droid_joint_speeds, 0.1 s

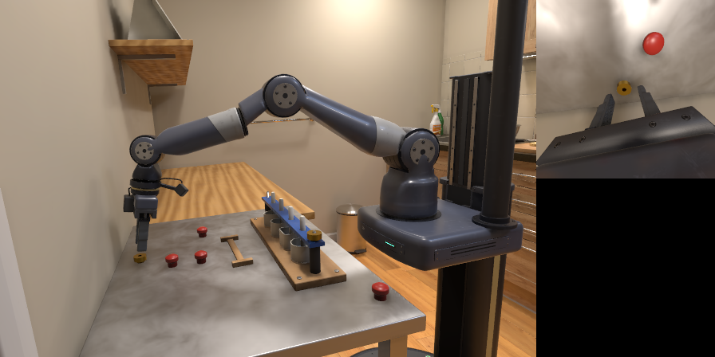R joints 8 70 33 4 66 -18, 752 -78 50, 19 4 -98, -17 99 1, 44. Torso joints 529. Base. Camera 644 725 342, -26 -95 -20, -96 27 -6

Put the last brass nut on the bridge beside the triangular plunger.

[0.02, 0.02, -0.02, 0.03, -0.02, -0.07, 0.60, -0.001, 0.000, 0.000, 0.00]
